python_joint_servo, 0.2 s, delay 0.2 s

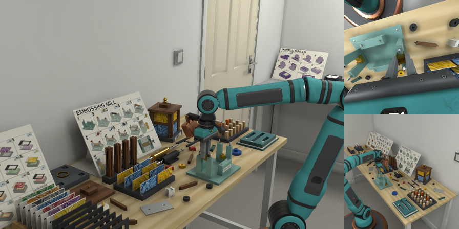R joints -20 -23 123 0 80 32, 400 125 112, 0 0 -100, 21 98 0, 21. Base. Camera -58 1508 756, 38 -87 -31, -91 -41 2
arm.servo_j([-0.352, -0.395, 2.139, 0.000, 1.397, 0.562])
arm.gripper.move(0.021)
base.move(0.000, 0.000, 0.000)

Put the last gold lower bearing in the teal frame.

arm.servo_j([-0.352, -0.385, 2.212, 0.000, 1.314, 0.562])
arm.gripper.move(0.000)
